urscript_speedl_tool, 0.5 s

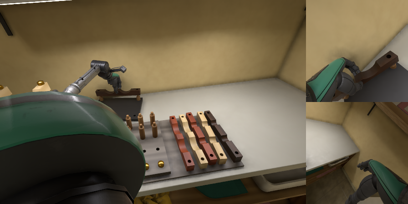R 409 187 79, 0 100 0, 82 0 57, 96, tips 15 -12 123, 21 106 124, 4 106 125, -13 107 122, -28 104 102. L -238 426 754, -1 100 3, -7 3 -100, 21, tips 15 -29 124, 24 -65 125, 7 -65 125, -10 -43 56, -22 -42 50. Base. Head 56 33. Camera 520, -3 57 82, 100 6 0

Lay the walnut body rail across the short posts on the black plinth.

speedl(in_tool([0.000, 0.000, 0.000, 0.00, 0.00, 0.00]), a=5) # right
rq_move(0) # right
set_thumb([0.000, 0.000, 0.000]) # right
set_index([0.000, 0.000, 0.000]) # right
set_middle([0.000, 0.000, 0.000]) # right
set_ring([0.000, 0.000, 0.000]) # right
set_little([0.000, 0.000, 0.000]) # right
speedl(in_tool([0.000, 0.002, 0.033, 0.00, 0.00, 0.00]), a=5) # left
rq_move(239) # left
set_thumb([0.000, 0.000, 0.000]) # left
set_index([0.000, 0.000, 0.000]) # left
set_middle([0.000, 0.000, 0.000]) # left
set_ring([0.000, 0.000, 0.000]) # left
set_little([0.000, 0.000, 0.000]) # left
set_base([0.000, 0.000, 0.000])
set_head([0.00, 0.00])
